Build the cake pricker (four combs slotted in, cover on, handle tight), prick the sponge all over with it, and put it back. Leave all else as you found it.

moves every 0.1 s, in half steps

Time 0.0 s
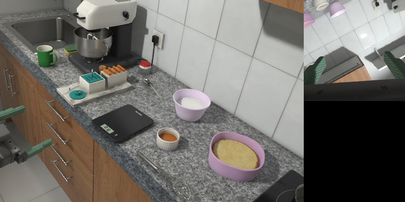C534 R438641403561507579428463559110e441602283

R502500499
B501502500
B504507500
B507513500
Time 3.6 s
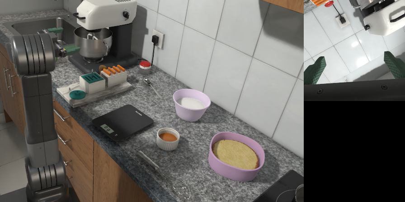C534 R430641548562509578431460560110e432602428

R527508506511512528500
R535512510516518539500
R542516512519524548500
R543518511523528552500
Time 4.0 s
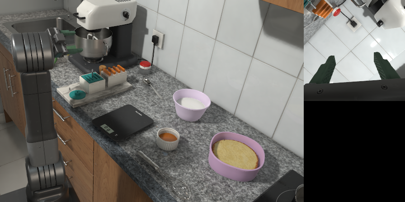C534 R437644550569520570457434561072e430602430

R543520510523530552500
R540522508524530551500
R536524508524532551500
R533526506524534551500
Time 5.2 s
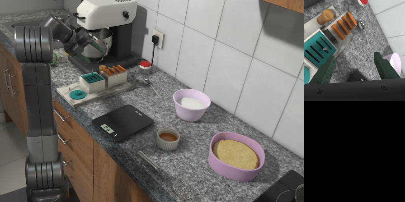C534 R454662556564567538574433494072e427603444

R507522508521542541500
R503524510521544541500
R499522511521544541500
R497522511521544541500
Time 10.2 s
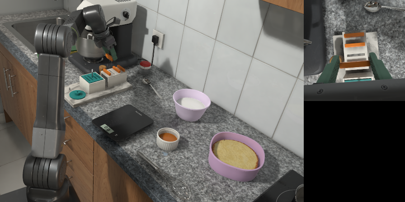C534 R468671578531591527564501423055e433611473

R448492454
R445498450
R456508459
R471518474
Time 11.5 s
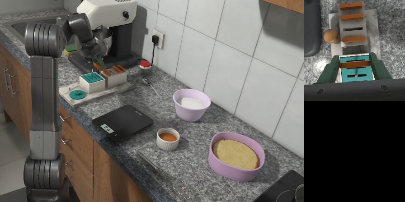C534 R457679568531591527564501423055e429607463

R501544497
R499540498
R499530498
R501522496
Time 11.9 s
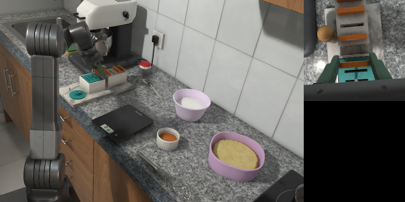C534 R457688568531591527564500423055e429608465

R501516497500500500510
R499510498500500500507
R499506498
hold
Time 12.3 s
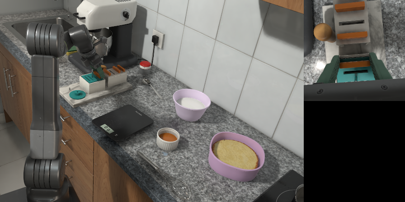C534 R457691568531591527564500423058e429608465

hold
hold
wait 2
R501482497
R504466501
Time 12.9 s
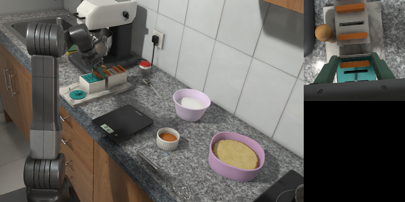C534 R457689568531591527564501423062e429608465

R513464508
R522474518
R528486523
R527496521497498499500
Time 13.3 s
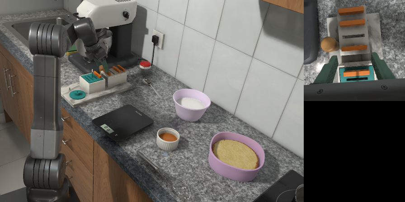C534 R462684573531591527564500424062e430609467

R518498511
hold
hold
R499498498
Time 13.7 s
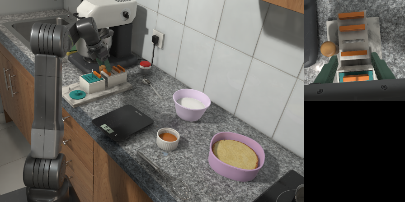C534 R464684574532591526565499424062e431610470

R500500500
R505510503503500501500
R509522508
R508528504
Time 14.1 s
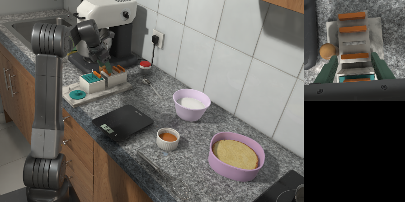C534 R465687575531591527565500424062e431610471

R504528501500502500488
R501518497
R499508498
hold
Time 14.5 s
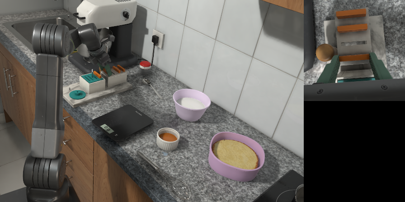C534 R465690575531591527564500423055e431611472

hold
hold
R501500497500500500494
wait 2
R501482497
R501460497
R499434498
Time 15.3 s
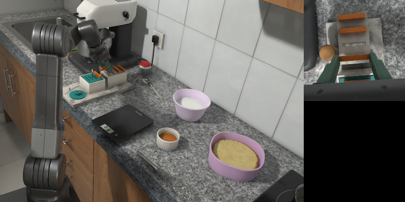C534 R465685575531591527564500423055e431610471

R498420494
R490428488
R479448479
R460472466
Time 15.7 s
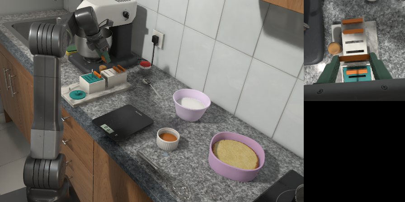C534 R461671572531591527564500423055e430609467

R446488454
R450502455
R462512466
R479524481
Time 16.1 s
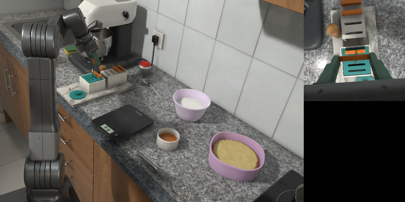C534 R452673564532591527564500423055e428606458

R491528492
R499518498
R501506497
hold
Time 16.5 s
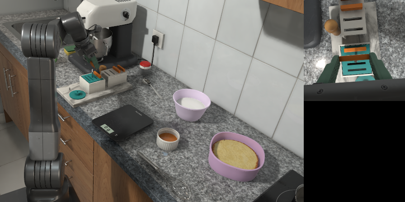C534 R451676564531591527564500423055e428606458

hold
R502508499
R504522499
R503538497
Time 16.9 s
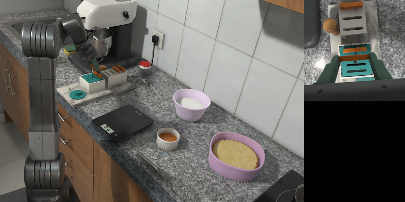C534 R451680564532591527564500423055e428606458

R501546497
R501540497
R501530497
R501522497
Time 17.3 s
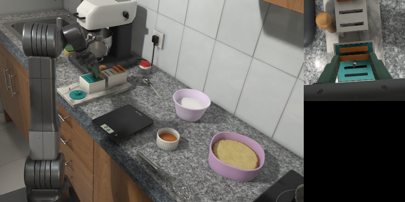C534 R452688564531591527564500423055e428607460

R499516498500500500510
R500508500
R501504497
R501502497
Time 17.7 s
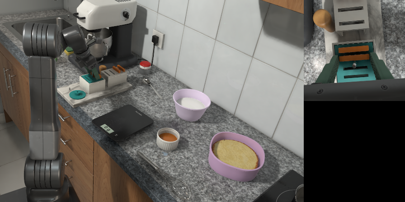C534 R452690564531591527564500423058e427607461

hold
hold
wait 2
R501482497
R504466501502500499507
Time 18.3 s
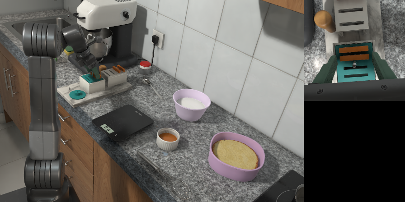C534 R452688564532591527564500423065e428607461

R516466510
R531476524
R551488543
R565496555
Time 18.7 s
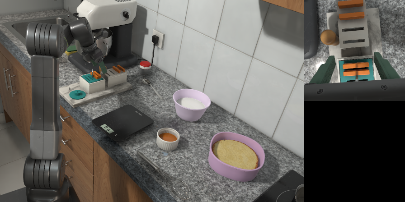C534 R458684569532591527564500423072e429608465

R573498559
R571498557502498499500
R556498543
R536498527
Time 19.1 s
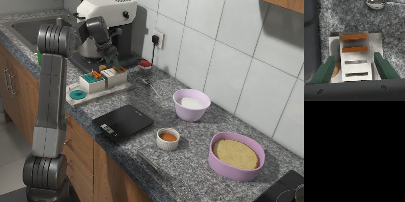C534 R473684582531591528565501424072e434613477

R516496512
hold
hold
hold
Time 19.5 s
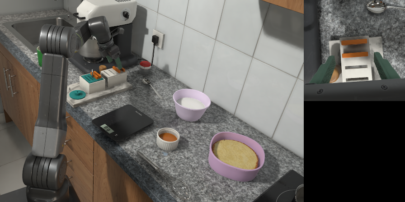C534 R475684583531591528565501424072e434614479

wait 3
R499498498
hold
hold
R504510501499500498500
R511522503
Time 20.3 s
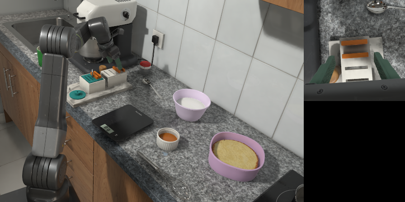C534 R475685584532591528565500424072e435614479

R509530503
R504528499500502500478
R499518498
R499506498
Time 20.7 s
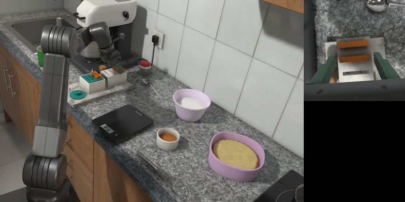C534 R476690584533591527564500423069e435615481

R499500498
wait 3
R499500498500500500494
hold
hold
R499480498
R499460498
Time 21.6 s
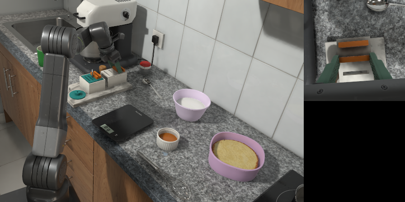C534 R476689585533591527564500423055e435615481

R501432496
R499412496
R494408494
R485416486
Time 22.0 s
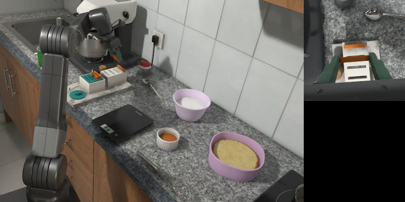C534 R476675584532591527564500423055e435614479

R470438472
R453462458
R436482445
R425494434
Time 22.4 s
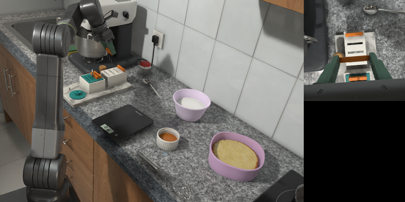C534 R466663576533590527564500423055e431609469

R422498432
R428500437
R445506450498500501500
R462516466
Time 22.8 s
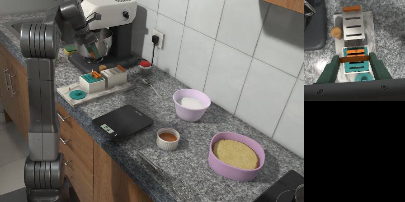C534 R450663563533590527564500423055e428605455

R481536481
R495552491
R501552497
R501540497
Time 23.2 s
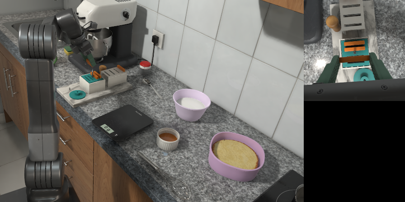C534 R448673561533591527564499423055e427605454

R501520497
hold
hold
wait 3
R502500499
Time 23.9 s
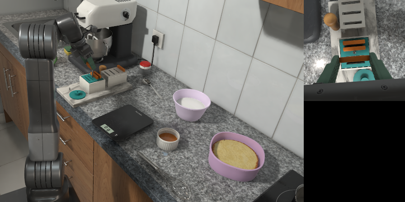C534 R448676560533591527564499423055e427605454

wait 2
R501498497
hold
R501504497
R502516499
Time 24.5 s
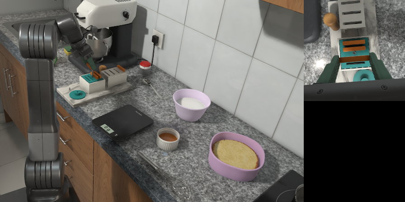C534 R448677561533591527564499423055e427605455

R502532499
R503544497
R501544497
R501534497
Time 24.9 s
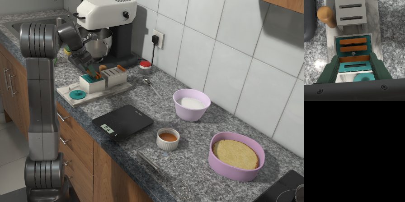C534 R448686561533591527564499423055e427606457

R499524498
R501518497
R501514497500500500510
R501508497
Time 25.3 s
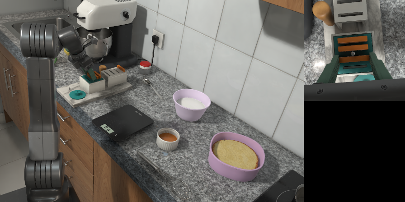C534 R448690561533591527564499423055e427606458

hold
R499500498
hold
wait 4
R502482499
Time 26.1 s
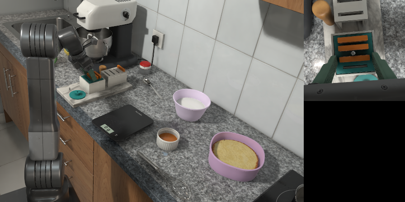C534 R448690561533591527564499423065e427606458

R504466501500500500507
R516466510
R530474522
R551488541
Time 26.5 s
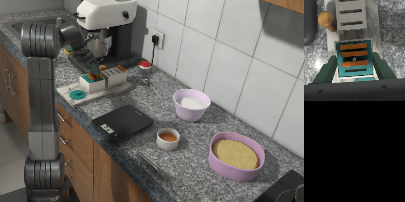C534 R451684563533591527564499423068e427606459

R568496556502500499500
R577498564
R579498565
R579498563
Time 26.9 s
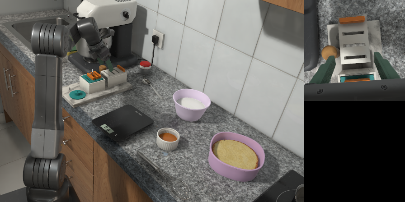C534 R467684577533591527564500423072e432611473

R572498557502498499500
R554498544
R536498527
R516498512
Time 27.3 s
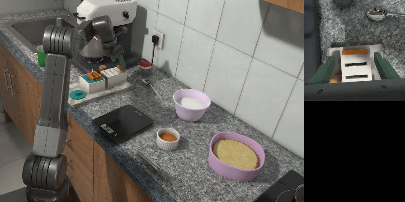C534 R480684587532590528565500424072e436616483

hold
hold
hold
hold
hold
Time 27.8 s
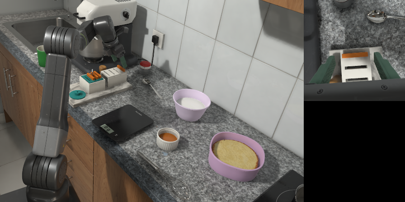C534 R480684588533590528565500424072e437617484

R499498496
hold
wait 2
R505510503
R510522505
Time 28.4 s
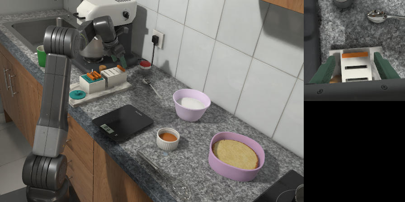C534 R480684588533590528565500424072e437617484

R509528503
R502526499500500500478
R499518498
R499508498
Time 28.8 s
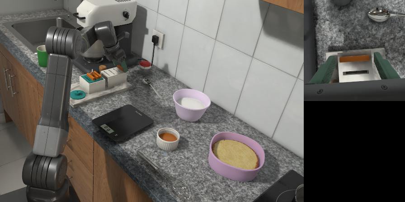C534 R481690589533590528565500424072e437618486

hold
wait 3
R499498498500500500494
hold
hold
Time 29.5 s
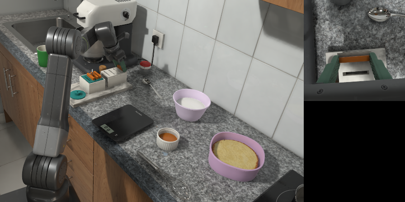C534 R482691589533590527565500424055e437618486

R499480496
R499460496
R499436498
R499420498
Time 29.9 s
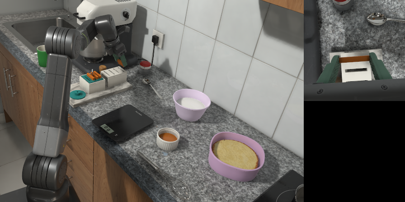C534 R482681589533590528565500424055e437618485

R496412495
R490416488
R476434478
R462456466
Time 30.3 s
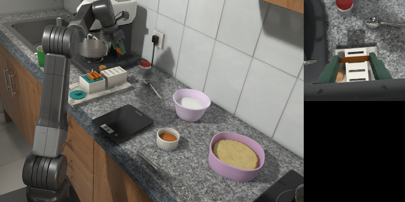C534 R478665586533590528565500424055e436616481

R445476450
R430490438
R425496434
R425498434
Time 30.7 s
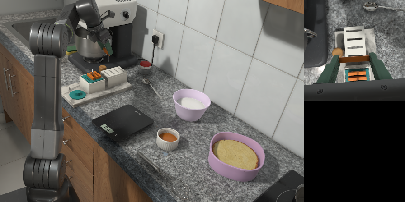C534 R463663573533590528565500424055e431609468

R425500434
R427502435
R439508446
R453518458
